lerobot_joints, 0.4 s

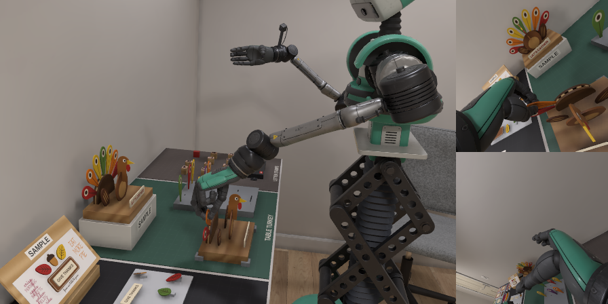R joints 8 43 14 123 -87 48 -118, 470 -200 458, 16 99 -1, 99 -16 -5, 96, tips 15 -12 123, 21 106 124, 4 106 125, -13 107 122, -28 104 102. L joints 67 94 -93 110 42 -31 51, 432 467 119, 7 9 -99, -99 -10 -8, 0, tips 14 -41 124, 24 -53 125, 6 -54 125, -10 -38 58, -22 -41 51. Torso joints 344. Base. Camera 202 1407 589, 19 -93 -30, -98 -21 5
{"right_j1.pos": 8.3, "right_j2.pos": 43.1, "right_j3.pos": 14.5, "right_j4.pos": 122.6, "right_j5.pos": -87.3, "right_j6.pos": 48.1, "right_j7.pos": -117.8, "right_grip.pos": 100, "right_thumb_x.pos": 14.9, "right_thumb_y.pos": -12.0, "right_thumb_z.pos": 123.1, "right_index_x.pos": 21.1, "right_index_y.pos": 105.7, "right_index_z.pos": 124.2, "right_middle_x.pos": 3.9, "right_middle_y.pos": 106.3, "right_middle_z.pos": 125.3, "right_ring_x.pos": -12.5, "right_ring_y.pos": 106.7, "right_ring_z.pos": 121.6, "right_little_x.pos": -28.1, "right_little_y.pos": 104.4, "right_little_z.pos": 102.2, "left_j1.pos": 66.6, "left_j2.pos": 94.0, "left_j3.pos": -92.9, "left_j4.pos": 109.9, "left_j5.pos": 41.7, "left_j6.pos": -31.0, "left_j7.pos": 51.2, "left_grip.pos": 0, "left_thumb_x.pos": 14.5, "left_thumb_y.pos": -40.6, "left_thumb_z.pos": 124.2, "left_index_x.pos": 23.8, "left_index_y.pos": -53.1, "left_index_z.pos": 125.5, "left_middle_x.pos": 6.1, "left_middle_y.pos": -54.2, "left_middle_z.pos": 124.9, "left_ring_x.pos": -10.0, "left_ring_y.pos": -37.9, "left_ring_z.pos": 58.0, "left_little_x.pos": -21.6, "left_little_y.pos": -41.4, "left_little_z.pos": 51.2, "t1.pos": 343.8, "forward.pos": 0.0, "left.pos": 0.0, "turn_left.pos": 0.0}

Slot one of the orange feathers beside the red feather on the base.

{"right_j1.pos": 8.3, "right_j2.pos": 43.1, "right_j3.pos": 14.5, "right_j4.pos": 122.6, "right_j5.pos": -87.3, "right_j6.pos": 48.1, "right_j7.pos": -117.8, "right_grip.pos": 100, "right_thumb_x.pos": 14.9, "right_thumb_y.pos": -12.0, "right_thumb_z.pos": 123.1, "right_index_x.pos": 21.1, "right_index_y.pos": 105.6, "right_index_z.pos": 124.3, "right_middle_x.pos": 3.9, "right_middle_y.pos": 106.3, "right_middle_z.pos": 125.3, "right_ring_x.pos": -12.6, "right_ring_y.pos": 106.7, "right_ring_z.pos": 121.6, "right_little_x.pos": -28.1, "right_little_y.pos": 104.3, "right_little_z.pos": 102.2, "left_j1.pos": 66.6, "left_j2.pos": 94.0, "left_j3.pos": -93.0, "left_j4.pos": 109.9, "left_j5.pos": 41.6, "left_j6.pos": -30.9, "left_j7.pos": 51.3, "left_grip.pos": 4, "left_thumb_x.pos": 14.1, "left_thumb_y.pos": -37.1, "left_thumb_z.pos": 124.7, "left_index_x.pos": 24.0, "left_index_y.pos": -55.3, "left_index_z.pos": 125.7, "left_middle_x.pos": 6.3, "left_middle_y.pos": -56.4, "left_middle_z.pos": 125.0, "left_ring_x.pos": -10.2, "left_ring_y.pos": -37.8, "left_ring_z.pos": 58.1, "left_little_x.pos": -21.3, "left_little_y.pos": -41.5, "left_little_z.pos": 51.1, "t1.pos": 343.7, "forward.pos": -0.2, "left.pos": 0.0, "turn_left.pos": 0.0}
